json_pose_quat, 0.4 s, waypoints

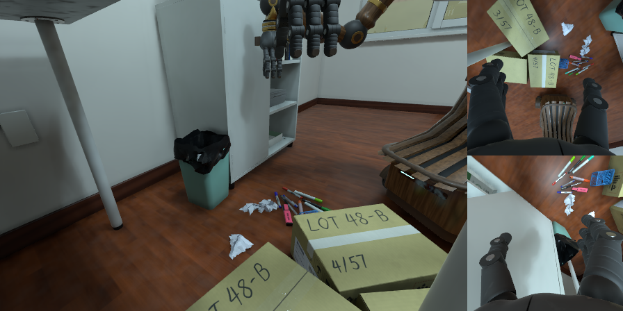R 563 -355 532, 0 0 -100, 1 100 0, 116, tips 0 -68 146, 23 66 147, 0 66 147, -23 66 147. L 659 173 599, 0 0 -100, 0 -100 0, 126, tips 0 76 145, 23 -74 147, 0 -74 147, -23 -74 147. Camera 791 537 585, -7 -91 -41, -99 10 -5
{"right": {"position": [0.563, -0.355, 0.532], "rotation": [0.001, -0.003, -1.000, -0.001], "gripper": 0.116, "thumb": [0.000, -0.068, 0.146], "index": [0.023, 0.066, 0.147], "middle": [0.000, 0.066, 0.147], "ring": [-0.023, 0.066, 0.147]}, "left": {"position": [0.659, 0.173, 0.599], "rotation": [0.000, -1.000, 0.000, -0.001], "gripper": 0.126, "thumb": [0.000, 0.076, 0.145], "index": [0.023, -0.074, 0.147], "middle": [0.000, -0.074, 0.147], "ring": [-0.023, -0.074, 0.147]}}

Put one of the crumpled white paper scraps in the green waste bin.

{"right": {"position": [0.591, -0.277, 0.492], "rotation": [0.000, 0.000, -1.000, 0.000], "gripper": 0.097, "thumb": [0.000, -0.058, 0.145], "index": [0.023, 0.056, 0.147], "middle": [0.000, 0.056, 0.147], "ring": [-0.023, 0.056, 0.147]}}
